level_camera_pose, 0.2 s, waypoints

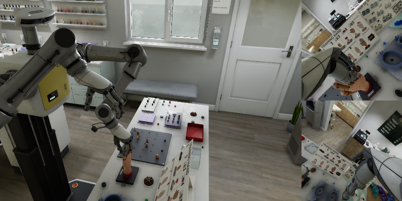R -155 379 608, 0 100 0, 97 0 -24, 104, tips 9 -10 133, 25 112 135, 7 113 135, -11 113 131. L -129 751 799, 1 100 2, -91 0 43, 7, tips 16 -37 135, 26 -59 135, 6 -62 136, -11 -45 64. Base. Camera 951, 1 49 87, 100 -1 0
R461595402500600500597500476104t500500500i500500500m500500500r500500500 L468688450501600502409500543007t500500500i500500500m500500500r500500500 B500500500

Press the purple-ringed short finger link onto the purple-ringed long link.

L468688450501600502409500543000t502482494i498507498m500509496r500499498
